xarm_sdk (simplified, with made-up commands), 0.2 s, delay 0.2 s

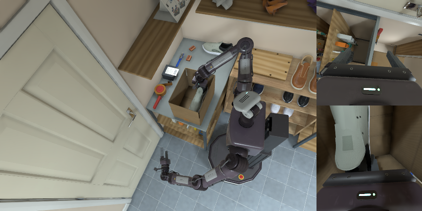R 388 -340 993, 9 -1 -100, 97 -24 9, 9. L 606 178 770, 30 -95 -5, 13 -1 99, 110. Base. Camera 199 436 2394, 31 -36 -88, -94 -25 -23
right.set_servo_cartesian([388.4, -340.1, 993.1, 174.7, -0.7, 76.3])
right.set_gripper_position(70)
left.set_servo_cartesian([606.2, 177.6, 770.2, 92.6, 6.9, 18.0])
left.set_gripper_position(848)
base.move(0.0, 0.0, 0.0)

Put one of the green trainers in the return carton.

right.set_servo_cartesian([383.2, -337.7, 938.9, 175.5, -0.4, 76.5])
right.set_gripper_position(0)
base.move(0.0, -0.1, 0.0)
